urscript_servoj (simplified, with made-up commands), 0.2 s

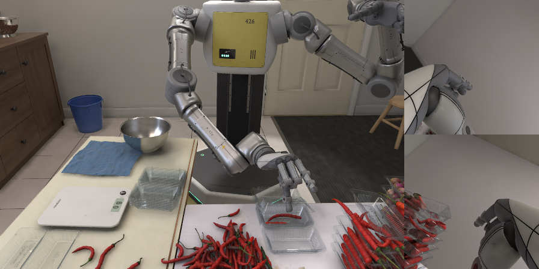R joints 67 5 -91 42 -56 -41 144, 799 213 129, 75 39 -53, 47 24 85, 74, tips 9 -10 133, 16 112 134, 7 47 80, -11 44 71. L joints 13 55 46 140 -127 84 -68, 493 384 500, 84 -54 -10, -54 -84 4, 104, tips 9 10 133, 25 -112 135, 6 -113 135, -11 -113 131. Torso joints 489. Camera 1417 99 582, -88 -17 -44, -19 98 -1
right: servoj([1.1744, 0.0819, -1.5937, 0.7370, -0.9813, -0.7233, 2.5173])
right: rq_move(74)
right: set_thumb([0.009, -0.010, 0.133])
right: set_index([0.016, 0.112, 0.134])
right: set_middle([0.007, 0.047, 0.080])
right: set_ring([-0.011, 0.044, 0.071])
left: servoj([0.2322, 0.9550, 0.8024, 2.4450, -2.2170, 1.4621, -1.1889])
left: rq_move(0)
left: set_thumb([0.009, 0.010, 0.133])
left: set_index([0.025, -0.112, 0.135])
left: set_middle([0.006, -0.113, 0.135])
left: set_ring([-0.011, -0.113, 0.131])
set_torso([0.489])

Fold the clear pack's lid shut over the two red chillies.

right: servoj([1.1853, 0.0889, -1.5544, 0.7750, -0.8322, -0.6452, 2.3595])
right: set_ring([-0.011, 0.044, 0.070])
left: servoj([0.2329, 0.9554, 0.8029, 2.4454, -2.2160, 1.4622, -1.1886])
